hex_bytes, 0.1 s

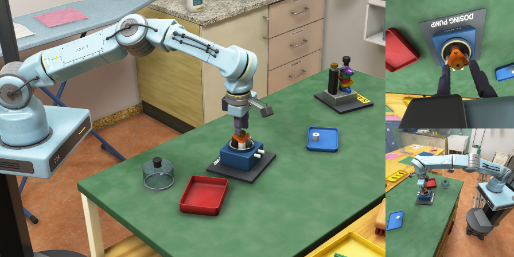R 88 801 1440, 0 100 0, 48 0 88, 34. Base. Camera 920, -2 48 88, 100 5 0

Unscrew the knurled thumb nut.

7FA81282480080080086A800800800
